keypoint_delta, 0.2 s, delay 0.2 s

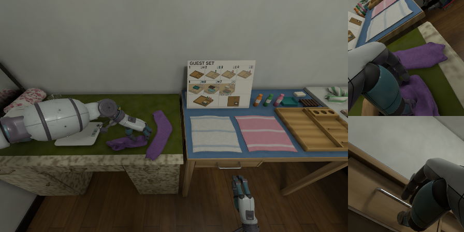R 311 739 250, -1 24 97, 0 -97 24, 26, tips 21 35 153, 30 81 154, 5 81 154. L -191 644 452, 2 100 0, -99 2 -11, 43, tips 21 -26 153, 30 -90 155, 6 -90 155. Base. Head 0 46. Camera 1395, 0 72 70, 100 0 0

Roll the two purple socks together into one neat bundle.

R500500500t500501500i500501500m500501501 L501508499496501500505501501t500500500i500500500m500500500
